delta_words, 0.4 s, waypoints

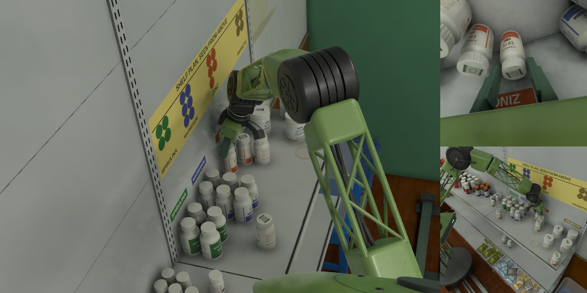R -102 1066 1351, -31 94 14, -40 0 -92, 47. Base. Camera 1145, -7 61 79, 99 11 0

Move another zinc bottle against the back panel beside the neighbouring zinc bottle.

R right 3 up 28 away 3 B500500500
